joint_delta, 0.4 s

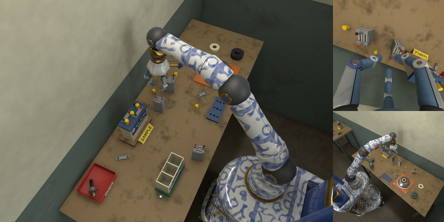R joints 17 41 2 53 -1 86 -100, 612 -158 165, 1 0 -100, 10 99 0, 34, tips 0 -25 147, 21 13 146, -22 12 146. Torso joints 410. Base. Camera 261 444 1043, 25 -47 -85, -89 -45 -2

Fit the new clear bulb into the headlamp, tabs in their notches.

R491500481514513487494501t500501499i500500500m500500500 B500500500
